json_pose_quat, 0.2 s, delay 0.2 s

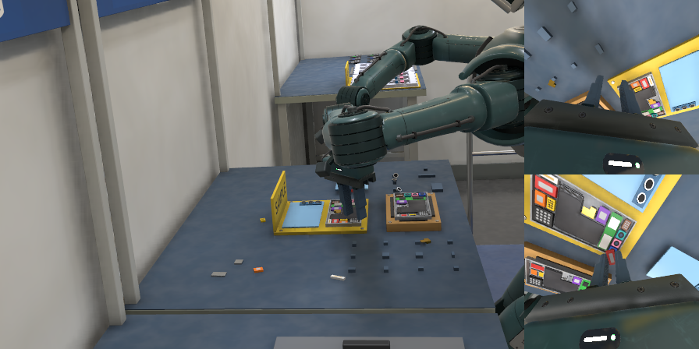R 432 17 56, 0 1 -100, 86 -51 0, 13. L 367 193 59, -5 -11 -99, 91 -41 0, 30. Base. Camera -207 1544 592, 49 -83 -29, -87 -48 -9
{"right": {"position": [0.432, 0.017, 0.056], "rotation": [0.001, -0.868, -0.496, -0.003], "gripper": 0.013}, "left": {"position": [0.367, 0.193, 0.059], "rotation": [0.035, 0.837, 0.544, -0.052], "gripper": 0.030}, "base": [0.000, 0.000, 0.000]}

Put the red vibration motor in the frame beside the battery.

{"right": {"position": [0.365, 0.057, 0.063], "rotation": [0.002, -0.756, -0.654, -0.001], "gripper": 0.009}, "left": {"position": [0.425, 0.302, 0.051], "rotation": [0.025, 0.680, 0.733, -0.020], "gripper": 0.027}}
